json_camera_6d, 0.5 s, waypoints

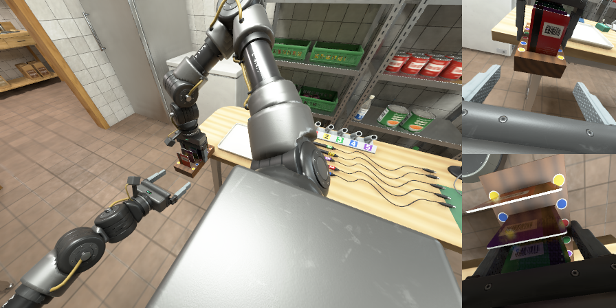R -150 5 650, 0 70 72, -90 -31 31, 87. L -209 94 572, 44 -42 79, 89 34 -31, 110. Camera 500, 0 -70 -71
{"right": {"position": [-0.150, 0.005, 0.650], "rotation": [-0.438, 0.645, -0.627, -0.899, -0.312, 0.307], "gripper": 0.087}, "left": {"position": [-0.209, 0.094, 0.572], "rotation": [0.142, -0.841, -0.522, 0.886, 0.343, -0.313], "gripper": 0.110}}

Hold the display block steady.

{"right": {"position": [-0.150, 0.006, 0.650], "rotation": [-0.440, 0.642, -0.628, -0.898, -0.314, 0.307], "gripper": 0.076}, "left": {"position": [-0.165, 0.039, 0.639], "rotation": [0.112, -0.837, -0.536, 0.901, 0.313, -0.301], "gripper": 0.110}}
